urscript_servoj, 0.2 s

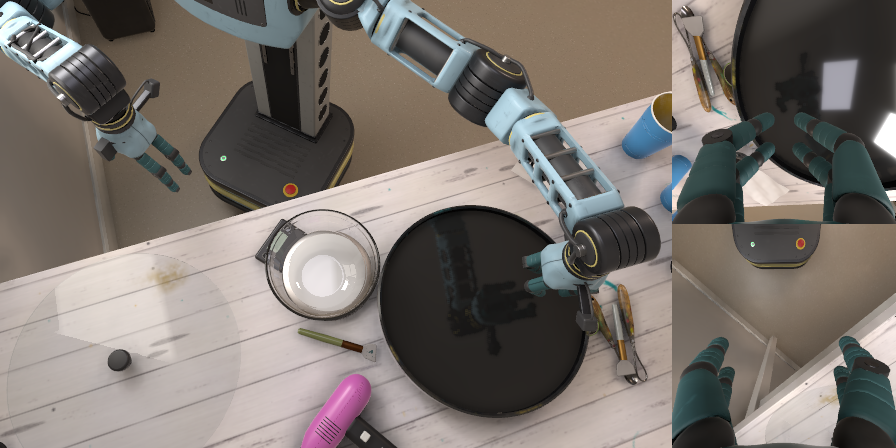R joints 82 6 -68 87 80 -110 -13, 436 36 85, 0 0 -100, 0 100 0, 112, tips 19 -66 131, 19 66 131, -19 66 131, -19 -66 131. L joints 57 81 -26 50 -124 110 -107, 321 731 102, -10 12 -99, 40 -90 -15, 20, tips 19 18 131, 19 -18 131, -19 -18 131, -19 18 131. Torso joints 507. Camera 649 479 812, -33 -13 -93, -45 89 4
servoj([1.4294, 0.1083, -1.1934, 1.5170, 1.4004, -1.9205, -0.2199]) # right
rq_move(0) # right
set_thumb([0.019, -0.066, 0.131]) # right
set_index([0.019, 0.066, 0.131]) # right
set_middle([-0.019, 0.066, 0.131]) # right
set_ring([-0.019, -0.066, 0.131]) # right
servoj([0.9990, 1.4201, -0.4621, 0.8812, -2.1672, 1.9229, -1.8676]) # left
rq_move(210) # left
set_thumb([0.019, 0.018, 0.131]) # left
set_index([0.019, -0.018, 0.131]) # left
set_middle([-0.019, -0.018, 0.131]) # left
set_ring([-0.019, 0.018, 0.131]) # left
set_torso([0.507])

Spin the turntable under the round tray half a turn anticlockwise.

servoj([1.4294, 0.1083, -1.1934, 1.5162, 1.4006, -1.9206, -0.2206]) # right
servoj([0.9855, 1.4336, -0.4902, 0.7825, -2.2620, 1.8307, -1.7608]) # left
rq_move(212) # left
set_thumb([0.019, 0.017, 0.131]) # left
